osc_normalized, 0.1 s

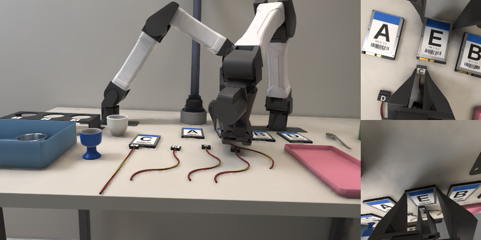R 110 103 14, 43 0 -90, 1 100 0, 69. L 234 85 14, -41 -3 -91, -1 100 -3, 23. Camera 938 -71 224, -97 2 -23, 1 100 4

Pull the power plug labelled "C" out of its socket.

[0.000, 0.000, 0.000, 0.000, 0.000, 0.000, -0.72, 0.000, 0.000, 0.000, 0.000, 0.000, 0.000, 0.66]
